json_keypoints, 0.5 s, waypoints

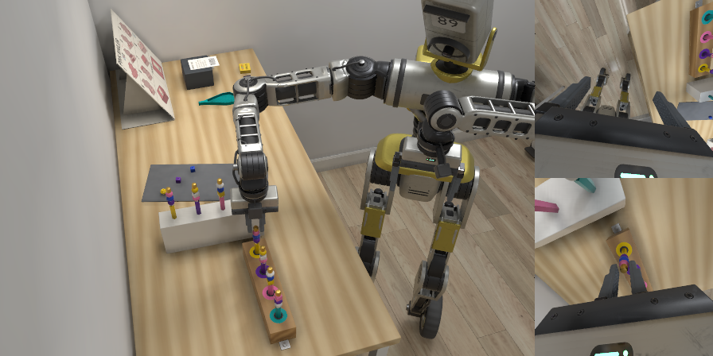R 445 -402 154, 0 0 -100, -35 94 0, 19. L 402 -33 340, 0 0 -100, 0 -100 0, 110. Base. Camera 1224 -125 1113, -69 -21 -69, -28 96 -2
{"right": {"points": [445.3, -401.5, 273.7, 452.3, -420.1, 153.8, 438.5, -383.5, 153.7]}, "left": {"points": [402.0, -32.7, 459.9, 402.1, -97.7, 339.9, 402.1, 32.3, 339.9]}, "base": [0.0, 0.0, 0.000]}

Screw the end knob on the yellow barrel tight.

{"right": {"points": [445.1, -401.8, 274.2, 464.9, -403.3, 154.3, 425.8, -400.0, 154.2]}, "left": {"points": [402.2, -32.7, 460.0, 402.2, -97.7, 340.0, 402.2, 32.3, 340.0]}}
